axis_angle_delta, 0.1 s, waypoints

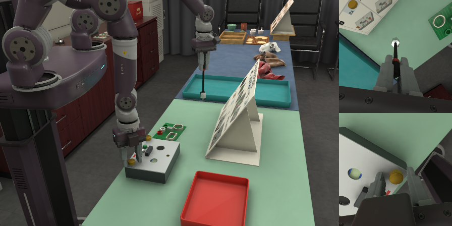R 288 -120 867, -1 -1 -100, -82 -57 2, 40. L 496 358 1037, 0 0 -100, -89 -45 0, 13. Base. Camera 558 -917 1451, -15 88 -45, 99 15 -3

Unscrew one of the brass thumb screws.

right position: 0.0 -0.1 0.0; rotation: 0.01 -0.01 -1.00 16.6
left position: 0.0 0.1 0.0; rotation: -0.28 -0.33 -0.90 0.3; gripper: 0.0
base: 0.0 0.0 0.0
